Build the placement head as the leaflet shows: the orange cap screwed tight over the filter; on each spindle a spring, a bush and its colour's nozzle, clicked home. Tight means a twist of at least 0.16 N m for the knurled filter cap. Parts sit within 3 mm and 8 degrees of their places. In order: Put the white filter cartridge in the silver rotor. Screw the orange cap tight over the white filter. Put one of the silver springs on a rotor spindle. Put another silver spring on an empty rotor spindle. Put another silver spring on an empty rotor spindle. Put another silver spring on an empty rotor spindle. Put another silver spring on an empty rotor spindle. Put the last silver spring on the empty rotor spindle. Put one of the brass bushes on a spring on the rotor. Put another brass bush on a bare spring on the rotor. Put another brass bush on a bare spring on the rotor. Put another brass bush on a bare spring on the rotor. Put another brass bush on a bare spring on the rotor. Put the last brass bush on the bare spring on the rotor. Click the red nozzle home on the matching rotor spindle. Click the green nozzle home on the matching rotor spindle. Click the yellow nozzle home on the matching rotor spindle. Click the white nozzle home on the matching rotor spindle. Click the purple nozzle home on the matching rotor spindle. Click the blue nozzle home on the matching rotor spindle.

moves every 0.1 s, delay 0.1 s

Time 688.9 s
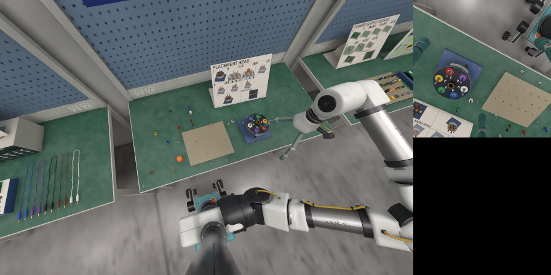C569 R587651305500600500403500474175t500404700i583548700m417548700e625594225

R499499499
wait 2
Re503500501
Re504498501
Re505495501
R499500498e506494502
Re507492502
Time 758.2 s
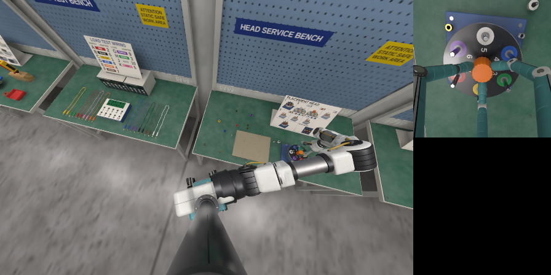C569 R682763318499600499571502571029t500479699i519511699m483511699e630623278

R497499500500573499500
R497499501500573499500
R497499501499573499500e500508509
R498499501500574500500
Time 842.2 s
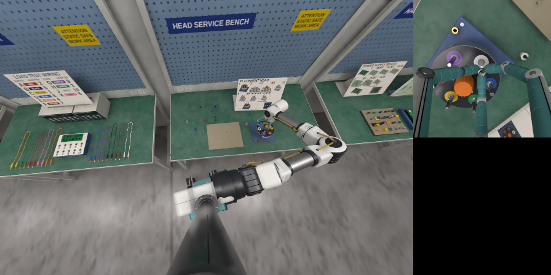C569 R612760373498600502474498597008t500488699i510505699m493503699e632649289

hold
R499505498
R499511498
R499517498i492494496m506498498
R499518499
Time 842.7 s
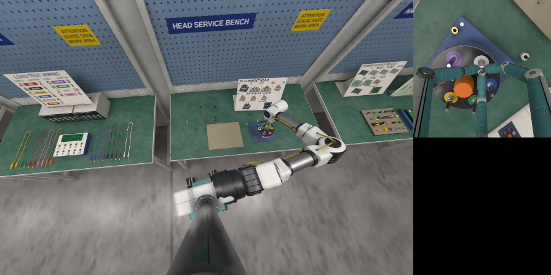C569 R612762373498600502474498597008t500488699i510505699m493503699e632650289

R499517499
R499514499t500504499i494496497m504498498
Rt500501500i498499500m501499500
R499503499t500499500i501500500m499500500
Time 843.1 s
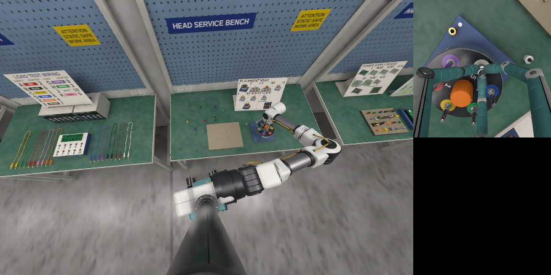C569 R612768373498600502474498597008t500488699i510505699m493504699e632656290

Rt500499500i501500500m499501500
Rt500498500i502501500m498501500
Rt500498500i502501500m498501500
Rt500497500i503502500m497502500
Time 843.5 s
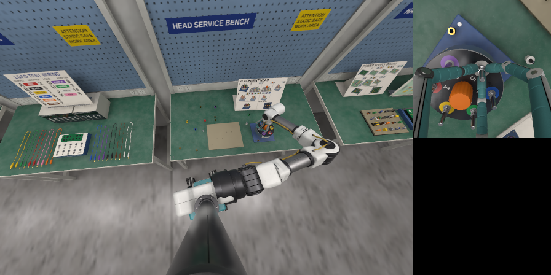C569 R612769373498600502474498597012t500486699i511506699m491505700e632657290

Rm495503500
hold
Rm497502500
hold
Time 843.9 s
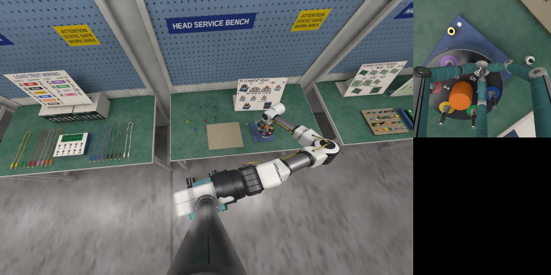C569 R612769373498600502474498597020t500484699i514508699m486507700e632657290

hold
R499488498
R498476498t500498500i502501500m498501500
R491462498
R481457498
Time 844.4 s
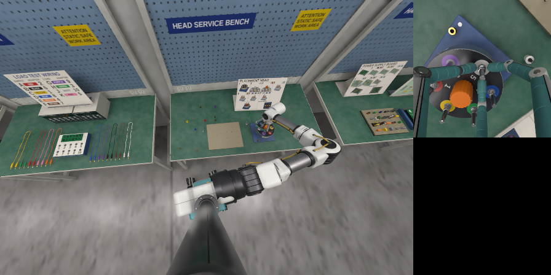C569 R612765373498600502474497597023t500482699i515508699m484509700e632652289

R462467499500499501500
R445482500
R432498501
R427508501
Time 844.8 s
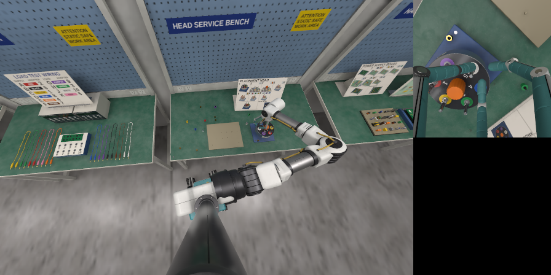C569 R603756373498600502474497596025t500482699i516509699m483509700e632650290

R426513501500499499500
R426514502500499499500
R426514502
R426514502
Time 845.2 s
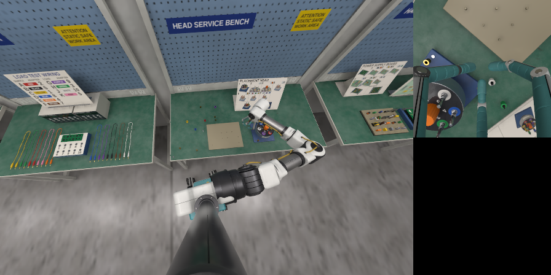C569 R580759374498600502473498596025t500482699i516509699m483509700e627675294

R425514501500499499500
R426515501
R426515502500499499500
R426515502500499500500
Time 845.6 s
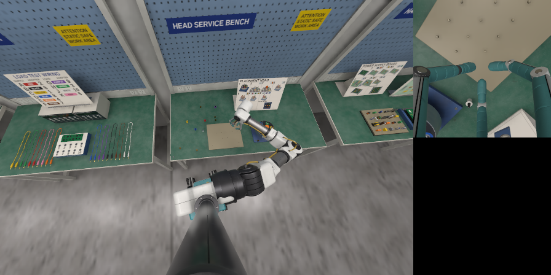C569 R556765375499600501472498596025t500482699i516509699m483509700e615695303

R426514501500499500500
R426514501500498500500
R427514501
R426515501
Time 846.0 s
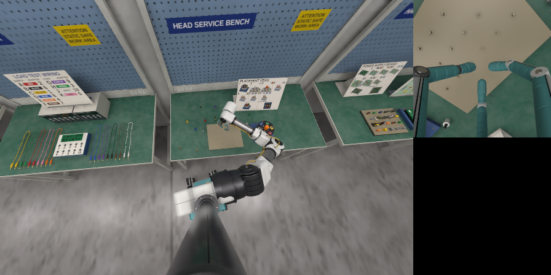C569 R533770376499600501471499596025t500482699i516509699m483509700e599708311

R427516501500499500500
R427517501
R430520501e445514518
R435524501
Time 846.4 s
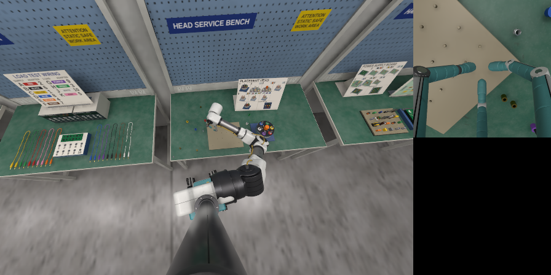C569 R510775377499600500470500595025t500482699i516509699m483509700e580716319

R449529500500499500500
R464532500
R480531499
R491526499501500500500
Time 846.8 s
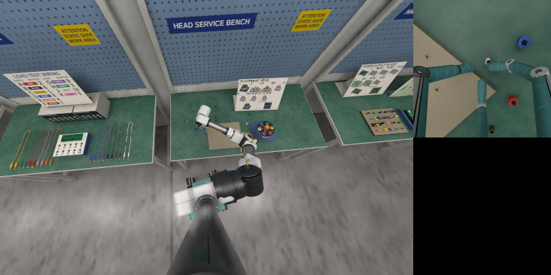C569 R492786377500600499469500595025t500482699i516509699m483509700e564721322

R497517498
hold
hold
hold
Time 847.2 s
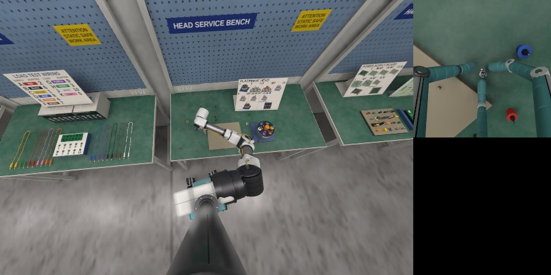C569 R491791377500600500469500595025t500482699i516509699m483509700e563722321

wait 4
R500498500
hold
hold
R500499500
